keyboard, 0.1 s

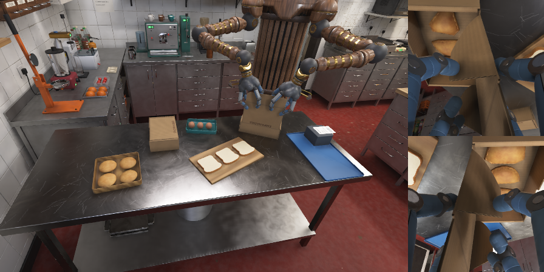R 323 626 1201, 33 94 -11, 86 -25 44, 68, tips 0 -44 179, 42 3 179, -1 43 179, -43 0 179. L 460 625 1156, -33 94 11, 43 25 -87, 68, tips 0 43 179, 42 -2 179, 0 -44 178, -44 0 179. Base. Camera 1723, 2 59 81, 100 -4 0

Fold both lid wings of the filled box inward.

R> a15 r8 w2 e1 x1 index 0 -1 0 L> d14 r8 s7 q1 index 0 1 0
